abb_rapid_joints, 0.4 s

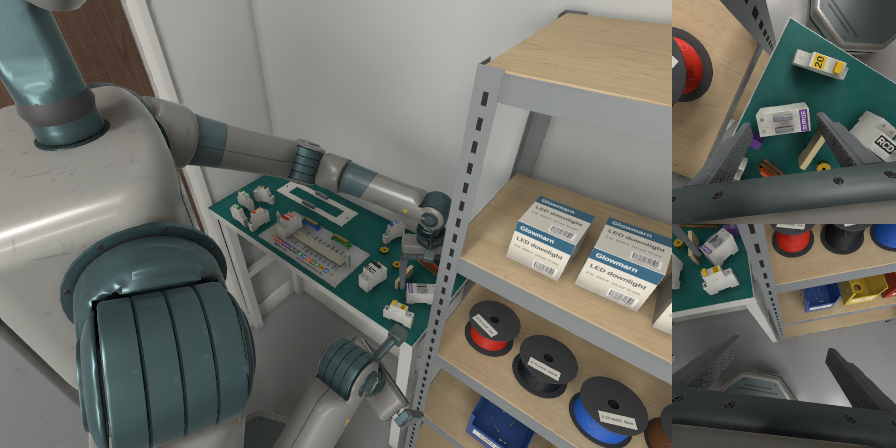R joints -18 9 -17 143 0 -95 20, 372 -162 133, 46 12 -88, 3 -99 -12, 128. L joints 56 15 -78 74 -122 83 114, 626 55 65, 0 0 -100, -83 56 0, 96. Torso joints 901. Base. Camera 122 -442 883, 34 67 -66, 87 -49 -5
T_ROB_R: MoveAbsJ [-17.8,8.9,-16.8,143.1,0.5,-94.9,19.7], vmax, fine, tool0;
T_ROB_R: g_MoveTo 128.0;
T_ROB_L: MoveAbsJ [55.9,15.1,-78.4,74.3,-122.3,83.0,113.8], vmax, fine, tool0;
T_ROB_L: g_MoveTo 96.4;
Set_torso [901.1];
Set_base [0.0,0.0,0.0];

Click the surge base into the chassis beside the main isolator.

T_ROB_L: MoveAbsJ [54.1,14.4,-78.9,71.3,-123.5,79.8,112.3], vmax, fine, tool0;
Set_base [0.0,-0.2,0.0];
